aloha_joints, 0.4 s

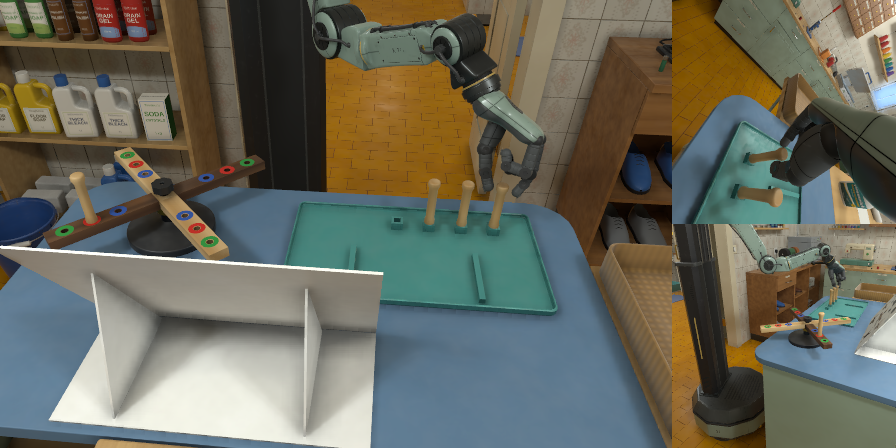R joints -20 25 84 9 -70 -41, 699 251 961, 24 -18 -95, 58 82 -1, 16, tips 20 31 149, 20 81 150, 8 52 89, -13 48 80. Torso joints 751. Camera 1379 -249 1480, -76 21 -61, 27 96 0
[-0.344, 0.429, 1.474, 0.154, -1.219, -0.717, 0.14, 0.020, 0.031, 0.149, 0.020, 0.081, 0.150, 0.008, 0.052, 0.089, -0.013, 0.048, 0.080, 0.751]

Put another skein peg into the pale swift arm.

[-0.343, 0.415, 1.427, 0.159, -1.156, -0.729, 0.14, 0.020, 0.031, 0.149, 0.020, 0.081, 0.150, 0.008, 0.053, 0.089, -0.013, 0.048, 0.080, 0.751]
